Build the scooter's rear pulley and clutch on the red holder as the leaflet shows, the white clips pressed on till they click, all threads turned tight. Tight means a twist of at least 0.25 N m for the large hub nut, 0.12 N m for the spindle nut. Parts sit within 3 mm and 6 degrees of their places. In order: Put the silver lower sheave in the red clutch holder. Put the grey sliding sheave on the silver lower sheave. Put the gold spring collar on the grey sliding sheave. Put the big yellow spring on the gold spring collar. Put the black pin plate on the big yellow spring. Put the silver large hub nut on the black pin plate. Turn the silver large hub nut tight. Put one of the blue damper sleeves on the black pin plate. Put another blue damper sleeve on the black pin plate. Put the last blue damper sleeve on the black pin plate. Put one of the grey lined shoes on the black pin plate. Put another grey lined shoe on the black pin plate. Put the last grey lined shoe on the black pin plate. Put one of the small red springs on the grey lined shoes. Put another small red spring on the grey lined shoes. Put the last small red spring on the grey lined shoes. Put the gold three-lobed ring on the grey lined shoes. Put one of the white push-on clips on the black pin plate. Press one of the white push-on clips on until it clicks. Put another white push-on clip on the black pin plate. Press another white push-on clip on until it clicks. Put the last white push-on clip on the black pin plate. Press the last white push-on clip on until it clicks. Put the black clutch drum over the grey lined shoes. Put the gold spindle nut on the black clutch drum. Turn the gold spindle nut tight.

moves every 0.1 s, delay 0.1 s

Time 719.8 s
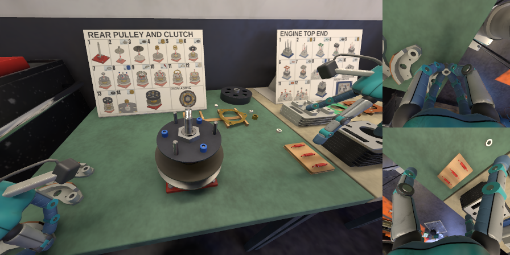C538 R577540297500600496598500519126t500427623i595500610m500572624r404500608e634450274 L442562263500600500598500480011t500513624i513500624m500488624r488500624e394455276 E491538

Lt500482489i475500483m500525482r525500483
Li476500484
Lm500524483
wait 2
Rt500509500m500492499 L500493500
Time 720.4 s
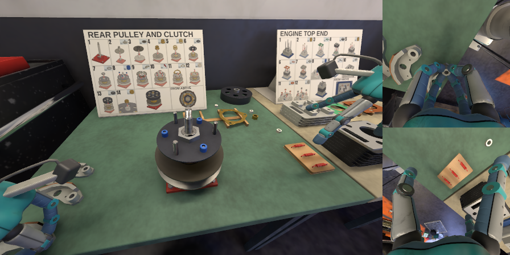C538 R577540297500600496598500519126t500427623i595500610m500572624r404500608e634450274 L442562263500600500598500480009t500512623i512500623m500489623r489500623e394456276 E491538

Rt500513500m500489499 L501486500
Rt500512500m500489499 L503477501500501500500e504477497
Rt500509500m500489500 L506470503500502500500e508468496
Rt500506500m500488500 L516464508500505500500e519461498
